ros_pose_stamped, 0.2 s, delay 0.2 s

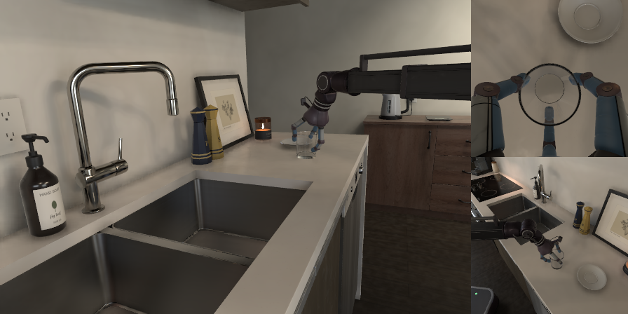R 179 -875 979, 7 -49 -87, -92 30 -25, 75, tips 0 -44 146, 39 22 146, -41 23 146. Camera 801 169 1232, -30 -92 -25, -95 32 -5
pose: {position: {x: 0.1786, y: -0.8745, z: 0.9794}, orientation: {x: 0.543, y: -0.799, z: 0.232, w: 0.113}}
gripper: {position: 0.0750}
thumb: {thumb_x: 0.0000, thumb_y: -0.0445, thumb_z: 0.1461}
index: {index_x: 0.0386, index_y: 0.0223, index_z: 0.1463}
middle: {middle_x: -0.0414, middle_y: 0.0232, middle_z: 0.1461}

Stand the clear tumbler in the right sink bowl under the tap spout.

pose: {position: {x: 0.1785, y: -0.8753, z: 0.9912}, orientation: {x: 0.543, y: -0.799, z: 0.231, w: 0.113}}
gripper: {position: 0.0583}
thumb: {thumb_x: 0.0000, thumb_y: -0.0228, thumb_z: 0.1404}
index: {index_x: 0.0095, index_y: 0.0045, index_z: 0.1363}
middle: {middle_x: -0.0123, middle_y: 0.0069, middle_z: 0.1372}
